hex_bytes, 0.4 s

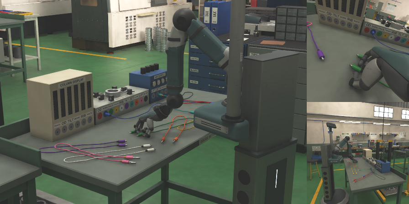R -59 771 2052, -33 90 -29, -66 0 75, 13, tips 18 27 106, 18 67 107, 6 44 74. Base. Camera 767, 0 28 96, 100 0 0

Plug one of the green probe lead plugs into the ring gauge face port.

800800800800800800ED18028407FE8037C0806800800800800800800
